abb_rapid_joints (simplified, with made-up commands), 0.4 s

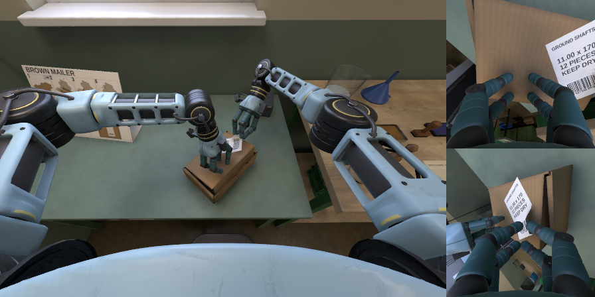R joints 78 7 -90 30 -54 107 -101, 486 -62 148, -64 40 -65, 32 -63 -70, 4, tips 19 -3 130, 19 16 130, -19 7 131, -19 -8 131. L joints 86 29 -98 108 -84 72 43, 371 12 130, -17 -20 -96, 83 -55 -4, 22, tips 18 19 131, 19 -19 131, -19 -19 131, -19 19 132. Torso joints 723. Base. Head 0 57. Camera 124 0 609, 54 0 -84, 0 -100 0
T_ROB_R: MoveAbsJ [78.1,7.1,-90.2,29.9,-53.8,107.2,-100.7], v10, fine, tool0;
T_ROB_R: g_MoveTo 3.6;
T_ROB_R: Set_thumb [18.8,-3.5,130.3];
T_ROB_R: Set_index [18.6,16.3,130.5];
T_ROB_R: Set_middle [-18.6,7.4,130.9];
T_ROB_R: Set_ring [-18.6,-7.6,131.1];
T_ROB_L: MoveAbsJ [86.4,29.3,-98.1,108.0,-83.8,72.5,43.2], v10, fine, tool0;
T_ROB_L: g_MoveTo 22.4;
T_ROB_L: Set_thumb [18.5,19.3,131.3];
T_ROB_L: Set_index [18.6,-19.3,131.2];
T_ROB_L: Set_middle [-18.6,-19.2,131.3];
T_ROB_L: Set_ring [-18.6,19.2,131.6];
Set_torso [722.6];
Set_base [0.0,0.0,0.0];
Set_head [-0.1,57.2];

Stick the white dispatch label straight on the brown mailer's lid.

T_ROB_R: MoveAbsJ [78.4,3.3,-90.1,25.0,-54.0,108.0,-101.4], v50, fine, tool0;
T_ROB_R: g_MoveTo 1.9;
T_ROB_R: Set_thumb [18.8,-5.3,131.0];
T_ROB_R: Set_index [18.6,12.3,130.9];
T_ROB_R: Set_middle [-18.6,7.5,131.1];
T_ROB_R: Set_ring [-18.6,-8.4,131.1];
T_ROB_L: g_MoveTo 23.0;
T_ROB_L: Set_thumb [18.7,20.1,131.4];
T_ROB_L: Set_index [18.6,-20.2,131.8];
T_ROB_L: Set_middle [-18.6,-19.2,131.5];
T_ROB_L: Set_ring [-18.6,19.1,131.6];
Set_head [0.0,57.2];
